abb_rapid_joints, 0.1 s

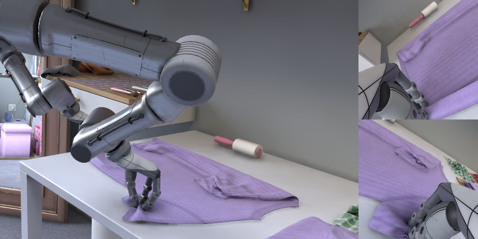R joints 68 56 -123 135 8 -86 142, 481 -214 18, 0 0 -100, 94 -34 0, 1, tips 16 39 136, 26 54 136, 7 57 136, -11 55 132. L joints 52 66 -97 125 6 -64 106, 553 246 17, 1 0 -100, -100 -4 -1, 2, tips 16 -37 135, 25 -54 136, 7 -56 136, -12 -54 132. Torso joints 703. Base. Camera -109 -1175 506, 57 79 -23, 82 -57 6
T_ROB_R: MoveAbsJ [68.4,55.8,-123.0,135.4,8.0,-85.6,141.7], vmax, fine, tool0;
T_ROB_R: g_MoveTo 0.8;
T_ROB_R: Set_thumb [16.4,38.8,136.0];
T_ROB_R: Set_index [25.7,54.4,135.8];
T_ROB_R: Set_middle [7.0,57.2,136.0];
T_ROB_R: Set_ring [-11.1,54.5,131.8];
T_ROB_L: MoveAbsJ [51.9,66.1,-97.3,125.2,5.6,-64.0,106.2], vmax, fine, tool0;
T_ROB_L: g_MoveTo 2.0;
T_ROB_L: Set_thumb [16.2,-37.0,135.2];
T_ROB_L: Set_index [25.5,-54.2,135.6];
T_ROB_L: Set_middle [6.6,-56.4,135.5];
T_ROB_L: Set_ring [-11.8,-54.0,131.9];
Set_torso [702.8];
Set_base [0.0,0.0,0.0];

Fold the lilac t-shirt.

T_ROB_R: MoveAbsJ [68.3,55.8,-123.0,134.9,7.9,-85.2,141.6], vmax, fine, tool0;
T_ROB_R: g_MoveTo 0.0;
T_ROB_R: Set_thumb [17.9,45.8,133.9];
T_ROB_R: Set_index [25.2,51.1,135.3];
T_ROB_R: Set_middle [6.9,52.4,135.4];
T_ROB_R: Set_ring [-11.1,51.3,131.8];
T_ROB_L: MoveAbsJ [52.0,65.8,-97.3,124.6,6.0,-63.7,106.0], vmax, fine, tool0;
T_ROB_L: g_MoveTo 0.0;
T_ROB_L: Set_thumb [17.2,-42.1,134.6];
T_ROB_L: Set_index [25.2,-51.7,134.8];
T_ROB_L: Set_middle [6.5,-52.6,135.4];
T_ROB_L: Set_ring [-11.7,-50.8,131.8];
Set_base [0.0,0.1,0.0];
